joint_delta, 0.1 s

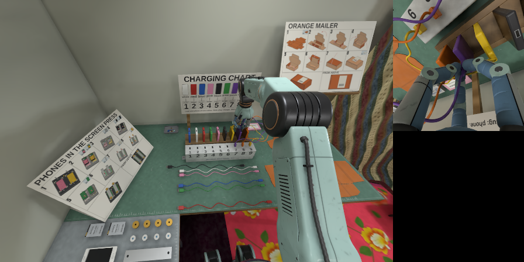R joints 9 41 63 -6 66 -26, 601 -125 149, -1 -13 -99, 94 34 -5, 1, tips 0 -3 146, 14 8 143, -3 6 147. Torso joints 244. Base. Camera 54 201 695, 70 -8 -71, -12 -99 0

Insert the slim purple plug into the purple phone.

R498506502494494480528t500525481i475486482m531478469 B500500500
